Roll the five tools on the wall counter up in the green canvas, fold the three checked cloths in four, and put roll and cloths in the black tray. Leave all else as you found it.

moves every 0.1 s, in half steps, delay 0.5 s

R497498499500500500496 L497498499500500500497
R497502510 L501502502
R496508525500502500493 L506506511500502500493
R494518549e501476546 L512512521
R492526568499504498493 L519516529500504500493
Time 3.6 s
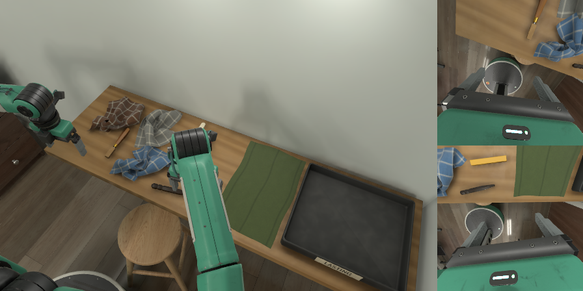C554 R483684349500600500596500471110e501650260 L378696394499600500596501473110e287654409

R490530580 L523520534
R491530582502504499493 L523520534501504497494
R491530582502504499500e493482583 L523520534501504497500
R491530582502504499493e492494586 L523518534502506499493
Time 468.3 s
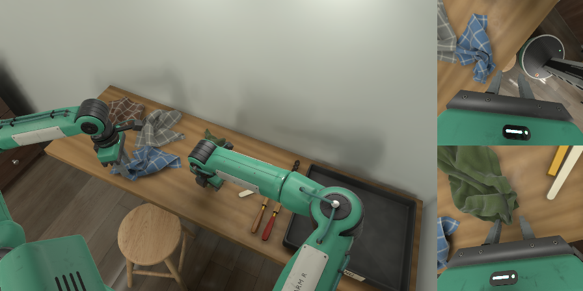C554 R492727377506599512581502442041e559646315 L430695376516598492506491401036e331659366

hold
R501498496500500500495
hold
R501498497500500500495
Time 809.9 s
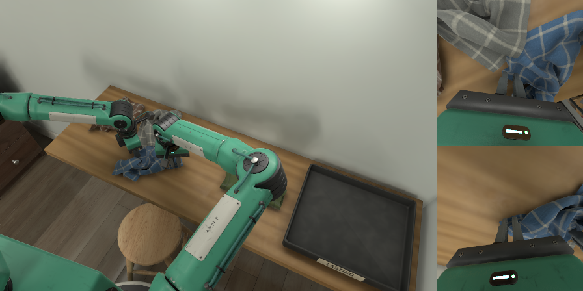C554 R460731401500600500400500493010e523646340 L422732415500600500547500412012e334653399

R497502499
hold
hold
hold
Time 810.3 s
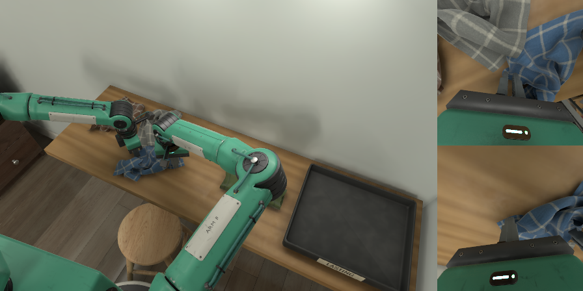C554 R459731401500600500400500493000e523646340 L422732415500600500547500412010e333653399

hold
hold
L499500498500500500507
L501498497500500500510
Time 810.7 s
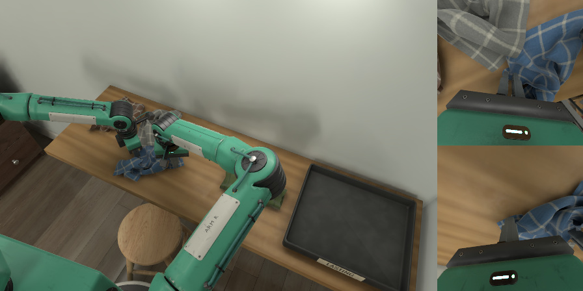C554 R459731401500600500400500493000e523645340 L423732415500600500547500412009e333653399

L501496496500500500507
L501492496500500500511
L499488496
L499488498500500500510
L499490498
L501492496500500500504
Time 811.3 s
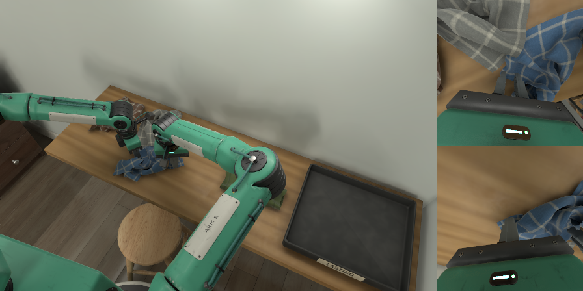C554 R459731401500600500400500493000e523645340 L423732414500600500548500412019e333653399

L501494496
L499496498
hold
hold
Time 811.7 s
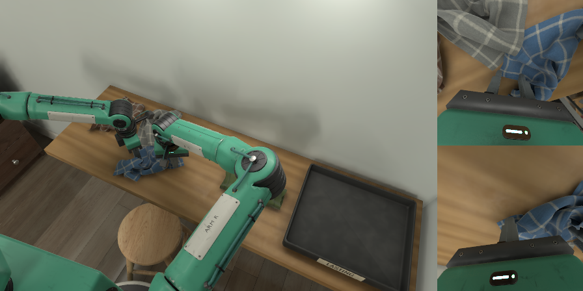C554 R459731401500600500400500493000e523645340 L423730414500600500548500412038e333653399

hold
L499502496500504500500
L499504496500506500500e504500501
L499508496500508500500e504500501
L501510496500510500500
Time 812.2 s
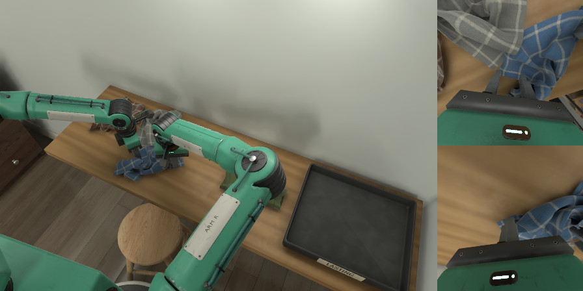C554 R459731401500600500400500493000e523645340 L423729414500600500548500412042e333652399

L500510494500510500500
L498508494500508500500
L499506496500506500500
L499504496500504500500
hold
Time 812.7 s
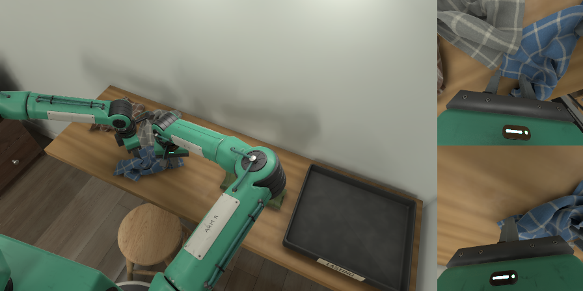C554 R459731401500600500400500493000e523645340 L423731414500600500543500410042e333652399

hold
L499504498
hold
L499504498500500500494
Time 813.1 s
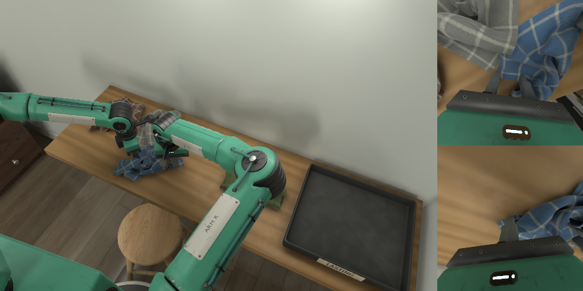C554 R459731401500600500400500493000e523645340 L423732413500600500538500408042e333653399

hold
L499504496
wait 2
L499504498500500500495
hold
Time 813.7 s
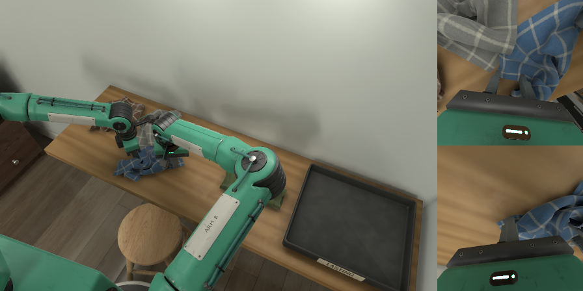C554 R459731401500600500400500493000e523645340 L423732413500600500538500407039e333653399

L499504498500500500494
hold
L499504498500500500495
hold
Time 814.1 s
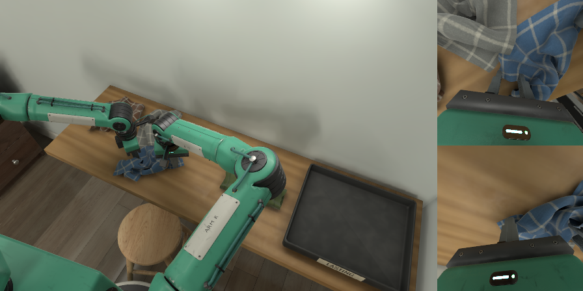C554 R459731401500600500400500493000e523645340 L423732413500600500538500407031e333653399

L501504496500500500494
hold
hold
L499504498500500500493
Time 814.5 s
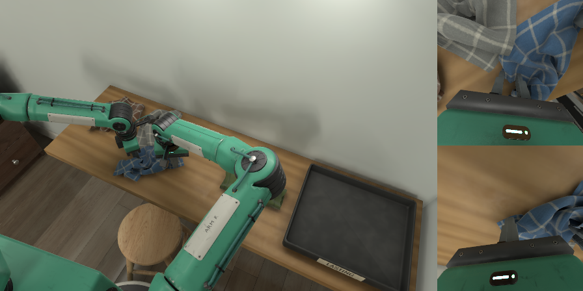C554 R459731401500600500400500493000e523645340 L423732413501600500538500407020e333653399

L501504497500500500493
L499504498500500500495
hold
hold
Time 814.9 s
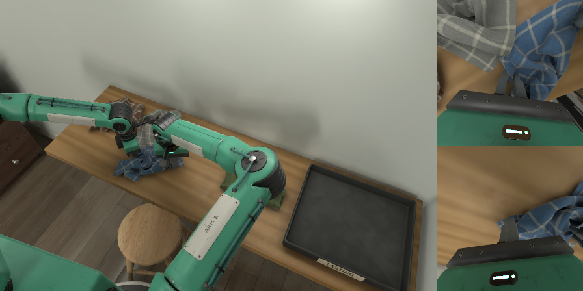C554 R459731401500600500400500493000e523645340 L423732412501600500538500407014e333653399

L499504498
hold
hold
hold
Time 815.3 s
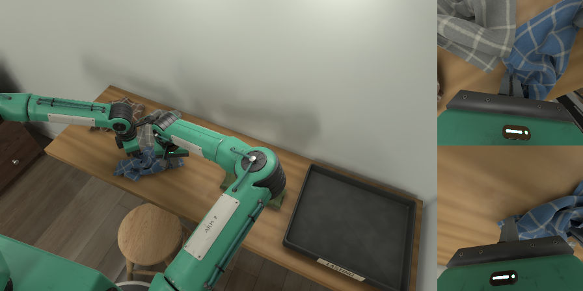C554 R459731401500600500400500493000e523645340 L423732412501600500537500407003e333653399

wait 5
L499500496500502500500
L495496493501506502500
L493490492501512502500
L489484493500516500500
L487482492500516500500
L487482492500516500500
L485482495500520500500
L484480497500524500500
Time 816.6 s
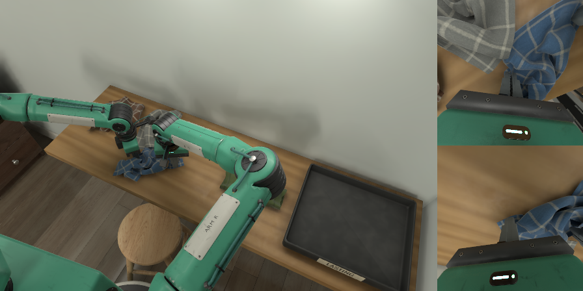C554 R459731401500600500400500493000e523645340 L423732412500600500536500407003e333653399

L482482498500528500500
L478482499500532500500e483488495
L477482502500532500500e483488495
L475480502500532500500
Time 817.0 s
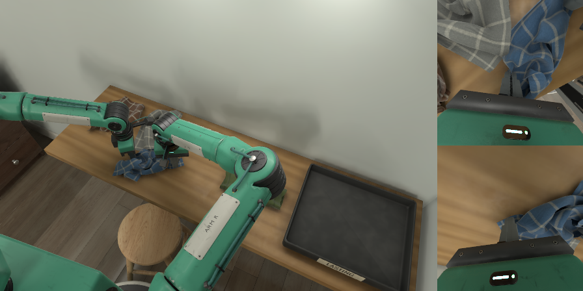C554 R459731401500600500400500493000e523645340 L420729410500600500523500403003e329651398

L475484502501528502500
L477486502501526502500
L482488502500520500500
L488490502500514500500
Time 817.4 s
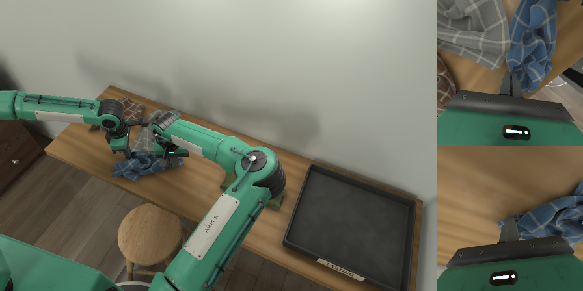C554 R459731401500600500400500493000e523645340 L416726410500600500505500400003e326650397

L494494500
hold
hold
hold
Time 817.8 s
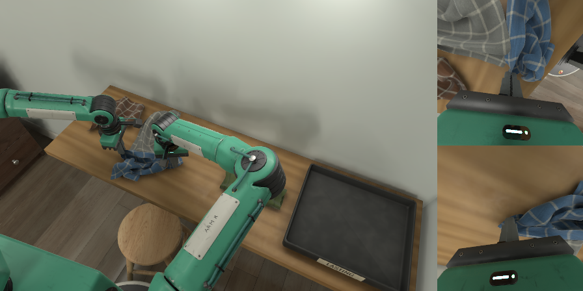C554 R459731401500600500400500493000e523645340 L411722411500600500482500402003e320648396

R503496497500498500500
R503488497
R503480497500496500500 L499498498
R503472497499494498510
R502474495499490498507
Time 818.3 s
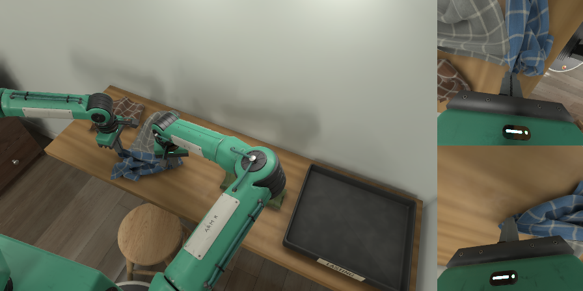C554 R459731401500600500400500493000e523645340 L410721411500600500478500402003e320648396

R501478496500482500500
R501482496500474500506
R502484495500468500512
R502484495500466500500
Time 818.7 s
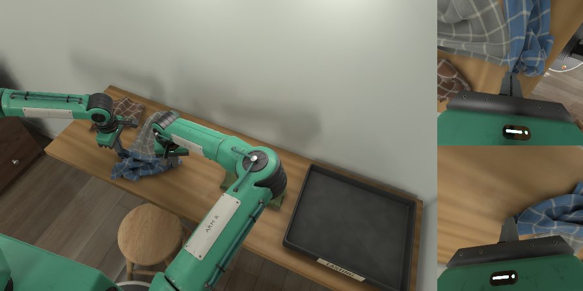C554 R459729401500600500400500491000e523644339 L410721412500600500478500402003e319648396

R502486495500466500506
R500486494500466500500
R500488494500466500507
R502488493500466500500
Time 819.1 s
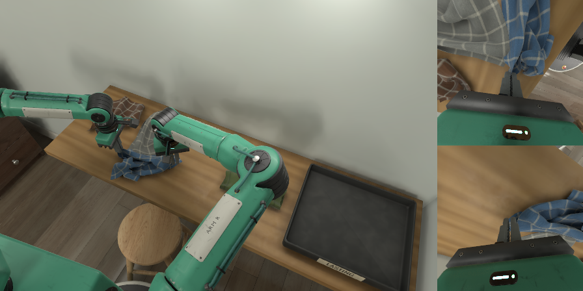C554 R460725401500600500402500479010e524642338 L410721411500600500478500402003e319648396

R502490493500466500506
R502492493500466500500
R502494493500466500505
R502494493500470500500
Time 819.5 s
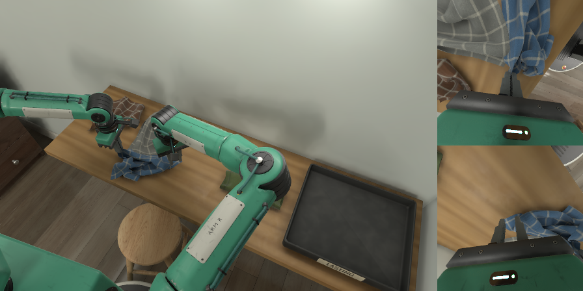C554 R460722400500600500412500453029e525642337 L410721411500600500478500402003e319648396

R500496494500474500500
R500498494500480500500
R501498496500486500500
R501498496500492500500
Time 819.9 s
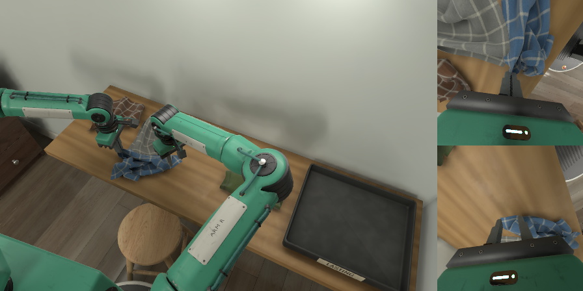C554 R460720399500600500427500432040e527642336 L410721411500600500478500402003e319648396

R499498498500498500503
R499498498500500500500
hold
hold
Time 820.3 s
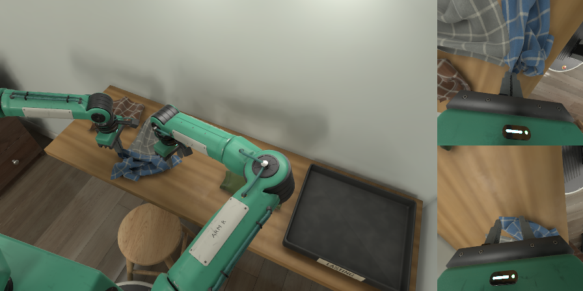C554 R460720398500600500439500421040e527643336 L410721411500600500478500402003e319648396

hold
R501504502500504500496
R500508506500508500491e492502507
R500514511500512500500
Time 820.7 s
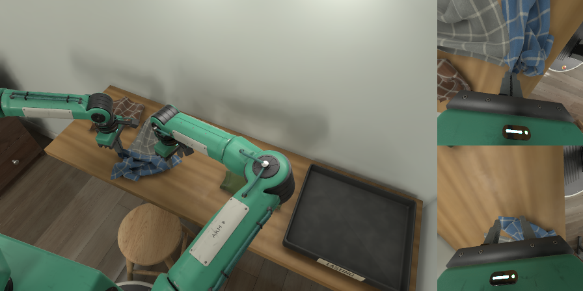C554 R460720398500600500441500419043e527643336 L410721411500600500478500402003e319648396

R498514513500514500494
R497518516500516500500
R497518516500518500496
R499516515502516499500
R500512511502514499500
R501510508500510500500
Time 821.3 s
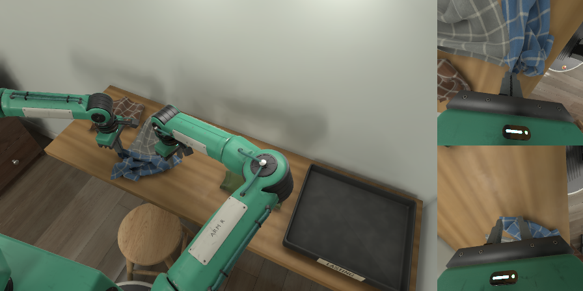C554 R460721400500600500437500422034e526643337 L410721411500600500478500402003e319648396

R499506504500506500500
R501502502
R500500500500502500497
R501498497500500500497
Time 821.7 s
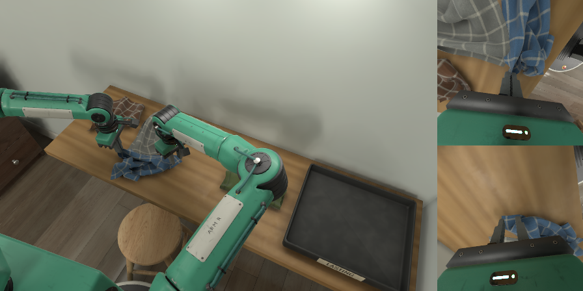C554 R460726404500600500428500431024e523646340 L410721411500600500478500402003e319648396

hold
hold
R499498498
hold
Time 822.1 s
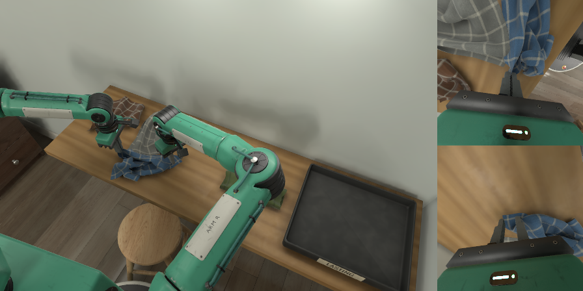C554 R460727405500600500425500434024e523647340 L410721411500600500478500402003e319648396

hold
R499502498
R499506498
R500510500
R500512500
R497514499
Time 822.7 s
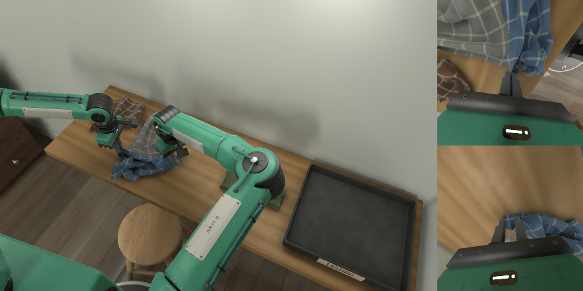C554 R460727405500600500425500434021e523647340 L410721411500600500478500402003e319648396

R497512499
R499508498
R499504498
R499502498
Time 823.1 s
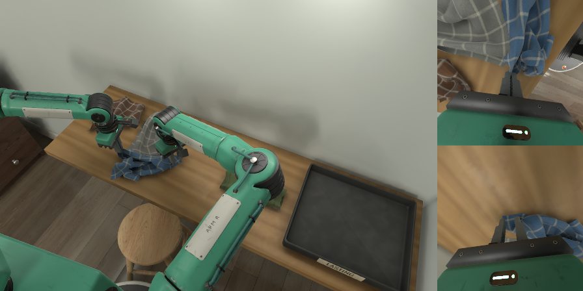C554 R460729405500600500425500434021e522647341 L410721411500600500478500402003e319648396

hold
hold
R501502497500494500500
R504502494500488500500
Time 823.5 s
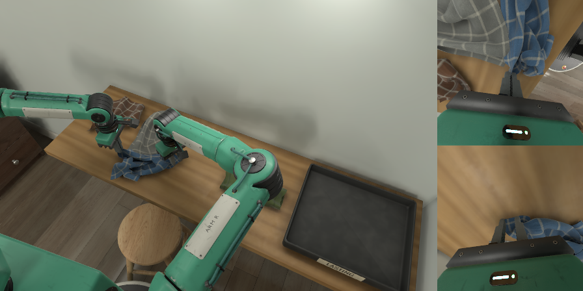C554 R460731405500600500425500434021e522649341 L410721411500600500478500402003e319648396

R507502491500478500500
R509502488500472500500
R509502488500470500500
R509502488499468498500
R509502488499468498500
R509502488500468500500
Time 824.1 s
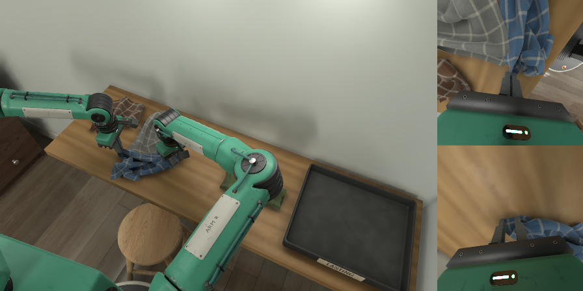C554 R460731405500600500428500431021e522649341 L410721411500600500478500402003e319648396

R509502488500468500500e505500496
R507502489499468498500
R507502489501468497500
R504502488500468500500
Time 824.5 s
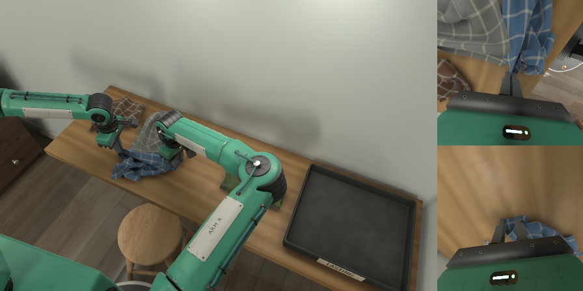C554 R461731404500600500444500417021e524650339 L410721411500600500478500402003e319648396

R502502489500472500500
R501502491500476500500
R502502493499480498500
R502502493499486498500
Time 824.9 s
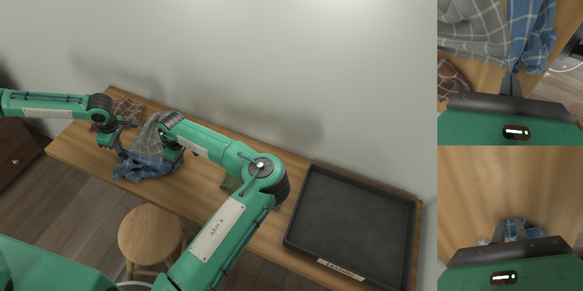C554 R463731402500600500466500406021e526649338 L410721411500600500478500402003e319648396

hold
R501502496500498500500
hold
hold
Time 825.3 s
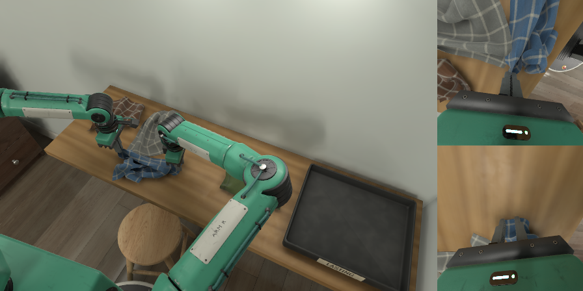C554 R463731401500600500483500401021e527650337 L410721411500600500478500402003e319648396

R501498497 L503500497
R501494496500500500503 L505500496
R499490496 L506500498
R497490497500500500506 L505500496
R496492495500502500500 L503500497
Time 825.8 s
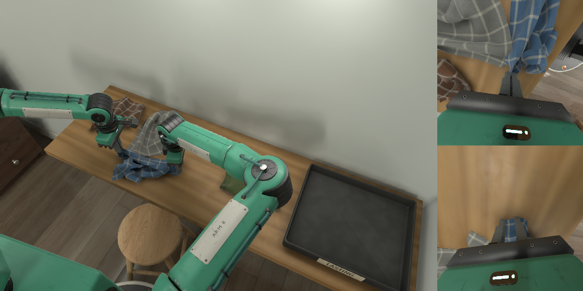C554 R463731400500600500490500401021e527650337 L410721411500600500478500402003e319648396

R494496494500504500506 L503500497
R494498494
R494498494500502500504
R493498492500502500500
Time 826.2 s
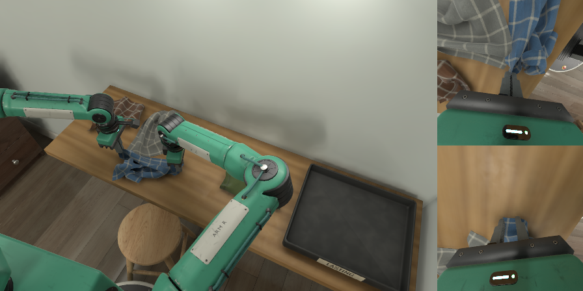C554 R463731400500600500490500401024e528650337 L411722411500600500478500402003e320648396

R493498492500502500500
R494498494
R496498495
hold
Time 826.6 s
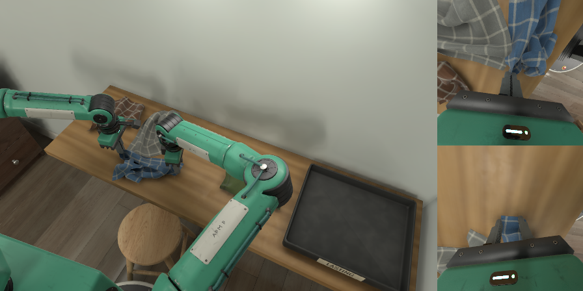C554 R462730399500600500488500401040e527649337 L411722411500600500478500402003e321649396

R499500496500502500503
hold
R499498498
hold
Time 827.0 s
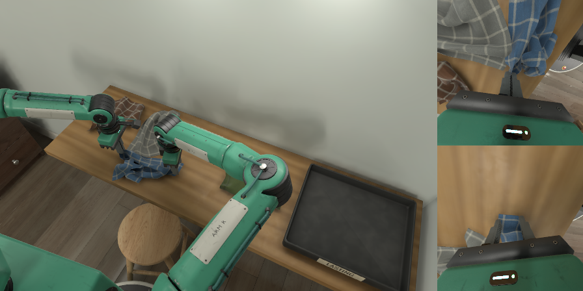C554 R461730398500600500487500401040e527649337 L411722411500600500478500402003e321649396

hold
hold
R502502499500506500500
R502504499500514500500
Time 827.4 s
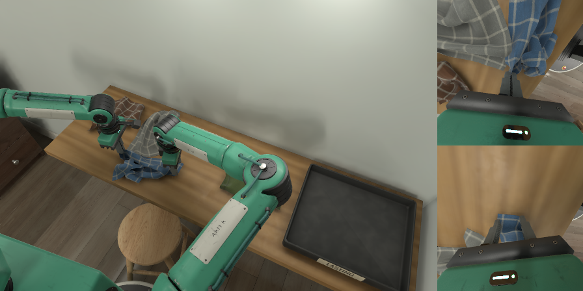C554 R460730398500600500486500401043e527649337 L411722411500600500478500402003e321649396

R503506501500518500500
R503506501502518499500
R503506501502518499500
R504504501500516500500
R502504499500510500497
R502504499500504500509
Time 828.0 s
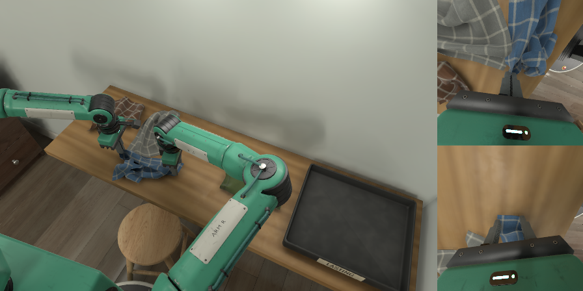C554 R461731398500600500480500402043e527649337 L411722411500600500478500402003e321649396

hold
hold
hold
hold
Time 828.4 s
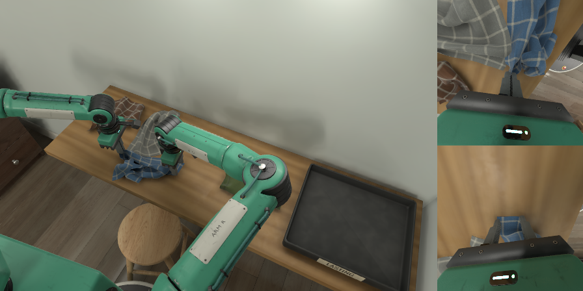C554 R461731399500600500468500405041e527650338 L411722411500600500478500402003e321649396

R499504498502500499494
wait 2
R501504497
R501504497500498500495
hold
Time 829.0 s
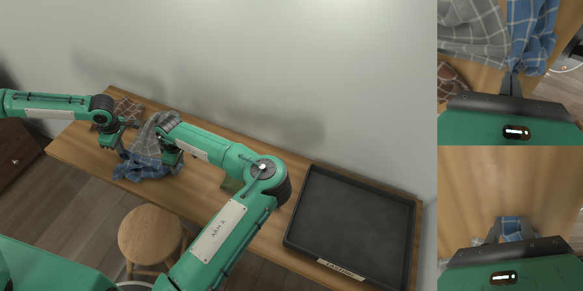C554 R461731399500600500467499405042e527650338 L411722411500600500478500402003e321649396

hold
hold
R501504497502500499494
hold
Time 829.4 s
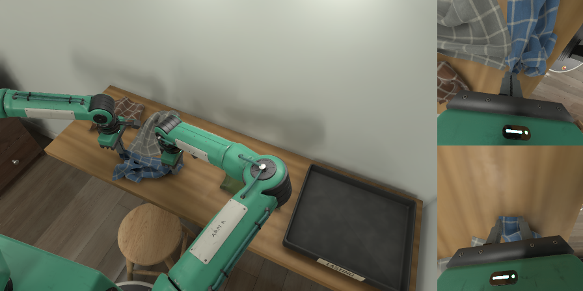C554 R461731399500600500467500406036e527650337 L411722411500600500478500402003e321649396

hold
R501504497499500498500
R501504496499500498495
hold
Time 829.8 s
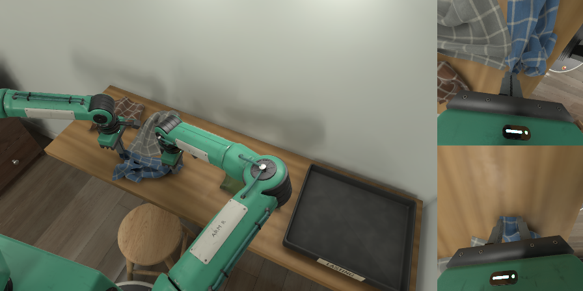C554 R461731399499600500468500405026e527650337 L411722411500600500478500402003e321649396

hold
hold
R499504498500500500495
R499504496
hold
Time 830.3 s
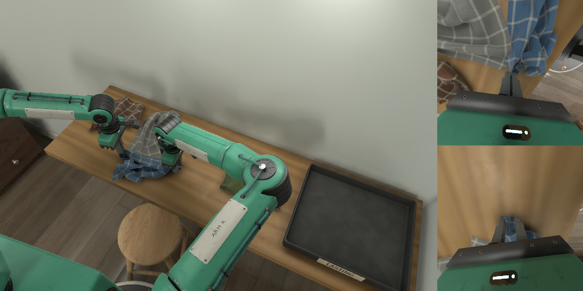C554 R461731398500600500467500405021e527650337 L411722411500600500478500402003e321649396

hold
R501504497500500500492
R501504497500500500492
R501504497500500500495
hold
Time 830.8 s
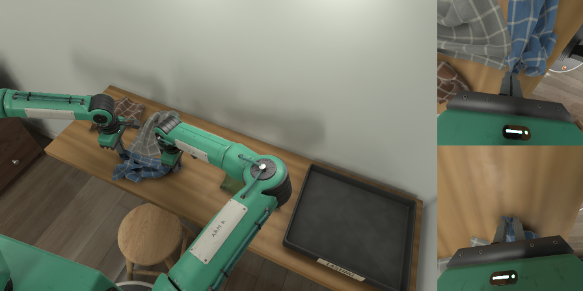C554 R461731398500600500467500406016e527650337 L411722411500600500478500402003e321649396

hold
hold
hold
hold
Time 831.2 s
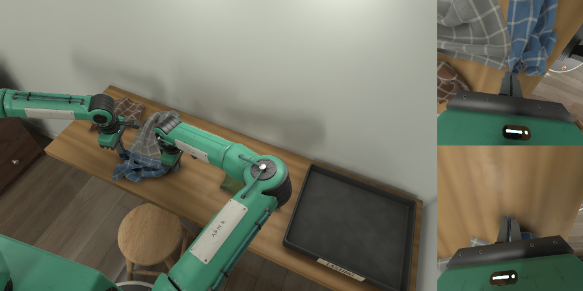C554 R461731398500600500467500406005e527650337 L411722411500600500478500402003e321649396

R501504496
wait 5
R501498496 L499498498500502500500
R499490492500498500500 L499498496
R498480488e499486498 L500494494500504500500
R499470485502498499500 L499488492500504500500
R498464484 L499484490500506500500
R497460480500498500500 L500482487
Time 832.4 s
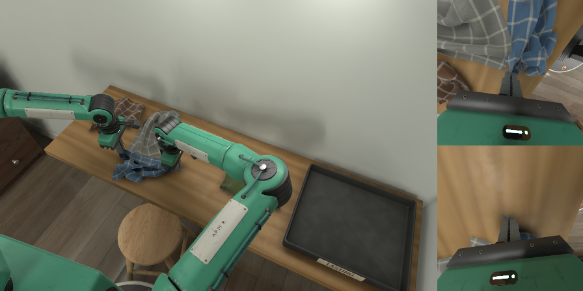C554 R461731398500600500467500406003e527650337 L411722411500600500478500402003e321649396

R498458477 L500480487500506500500
R498458477500500500500 L500478487500506500500
R497456473500504500500 L498474484500506500500
R496452470500506500500 L499468479500508500500
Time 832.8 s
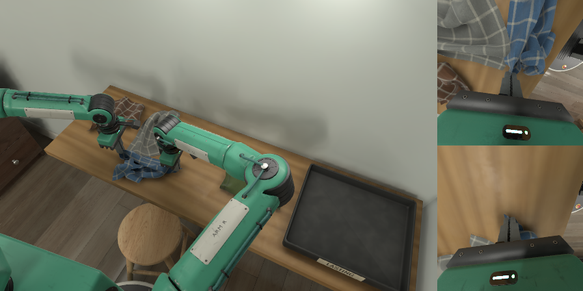C554 R461727396500600501468501405003e528646335 L411721410500600500476500403003e320648396

R496448465500506500500 L498460477500510500500e501478496
R496446463500506500500 L500456477500508500500
R496450465498506501500 L500458477500508500500
R498456469498506501500e505472483 L501462478500506500500
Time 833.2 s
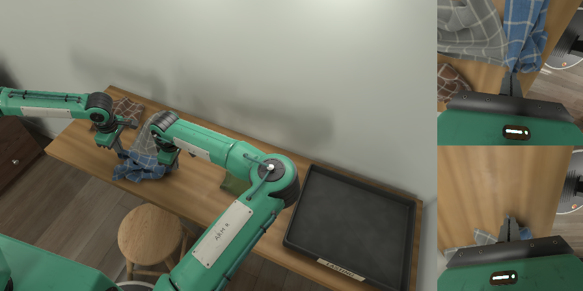C554 R460719391500600500468500405003e531641332 L411716408500600500472500404003e320646395

R497466473e505478485 L500468483500506500500
R498474482500504500500 L500476487
R500486487 L499488492
L499496496
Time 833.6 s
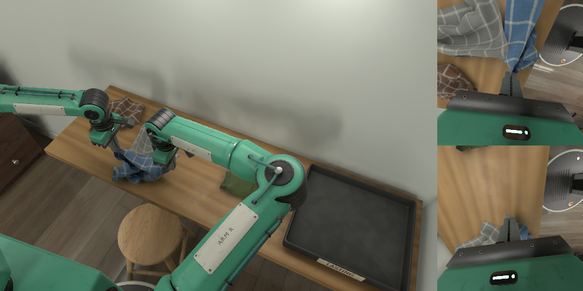C554 R460709385500600501464501407003e533637329 L411709404500600500467500406003e319642394

L499498498
hold
hold
hold
